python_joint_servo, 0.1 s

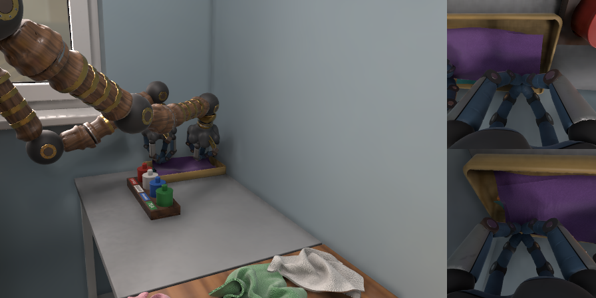R joints -23 51 0 40 21 -67 -104, 881 189 841, 25 46 -86, -56 79 26, 8, tips 0 -15 176, 13 -1 174, -1 12 174, -11 1 174. L joints -8 22 1 96 -14 -109 33, 712 229 845, 15 20 -97, -83 -50 -23, 6, tips 0 14 176, 12 2 174, -1 -12 175, -11 -1 174. Torso joints 394. Base. Camera -47 -1023 1341, 63 72 -30, 76 -65 3
right.servo_j([-0.393, 0.886, 0.004, 0.703, 0.360, -1.170, -1.808])
right.gripper.move(0.008)
right.move_thumb(0.000, -0.015, 0.176)
right.move_index(0.013, -0.001, 0.174)
right.move_middle(-0.001, 0.012, 0.174)
right.move_ring(-0.011, 0.001, 0.174)
left.servo_j([-0.131, 0.376, 0.018, 1.671, -0.236, -1.905, 0.573])
left.gripper.move(0.006)
left.move_thumb(0.000, 0.014, 0.176)
left.move_index(0.012, 0.002, 0.174)
left.move_middle(-0.001, -0.012, 0.175)
left.move_ring(-0.011, -0.001, 0.174)
torso.move(0.394)
base.move(0.000, 0.000, 0.000)

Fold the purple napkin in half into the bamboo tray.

right.servo_j([-0.394, 0.887, 0.009, 0.690, 0.370, -1.149, -1.819])
right.gripper.move(0.000)
right.move_thumb(0.000, -0.011, 0.173)
right.move_index(0.007, 0.000, 0.171)
right.move_middle(0.000, 0.007, 0.171)
right.move_ring(-0.007, 0.000, 0.171)
left.servo_j([-0.128, 0.378, 0.011, 1.654, -0.256, -1.895, 0.570])
left.gripper.move(0.000)
left.move_thumb(0.000, 0.010, 0.174)
left.move_index(0.007, 0.000, 0.172)
left.move_middle(0.000, -0.006, 0.171)
left.move_ring(-0.006, 0.000, 0.171)
